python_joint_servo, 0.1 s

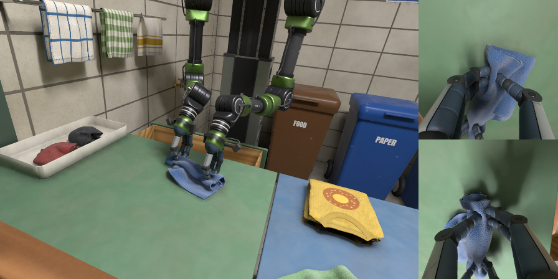R joints -27 -6 107 -31 -62 -137, 482 -82 833, 14 -2 -99, -98 17 -14, 7, tips 0 -20 146, 12 3 147, -12 5 147. L joints -22 2 98 -13 -55 -162, 539 62 832, 11 -1 -99, 99 -12 11, 8, tips 0 20 145, 12 -5 147, -12 -6 147. Torso joints 656. Base. Camera 1179 264 1273, -86 -29 -43, -36 93 8
right.servo_j([-0.479, -0.112, 1.860, -0.534, -1.089, -2.397])
right.gripper.move(0.007)
right.move_thumb(0.000, -0.020, 0.146)
right.move_index(0.012, 0.003, 0.147)
right.move_middle(-0.012, 0.005, 0.147)
left.servo_j([-0.385, 0.028, 1.717, -0.230, -0.964, -2.828])
left.gripper.move(0.008)
left.move_thumb(0.000, 0.020, 0.145)
left.move_index(0.012, -0.005, 0.147)
left.move_middle(-0.012, -0.006, 0.147)
torso.move(0.656)
base.move(0.000, 0.000, 0.000)

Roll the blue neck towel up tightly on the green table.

right.servo_j([-0.464, -0.102, 1.874, -0.510, -1.091, -2.442])
right.gripper.move(0.000)
right.move_thumb(0.000, -0.007, 0.141)
right.move_index(0.012, -0.008, 0.142)
right.move_middle(-0.012, -0.004, 0.142)
left.servo_j([-0.388, 0.028, 1.736, -0.256, -0.977, -2.797])
left.gripper.move(0.000)
left.move_thumb(0.000, 0.008, 0.141)
left.move_index(0.012, 0.005, 0.143)
left.move_middle(-0.012, 0.004, 0.143)
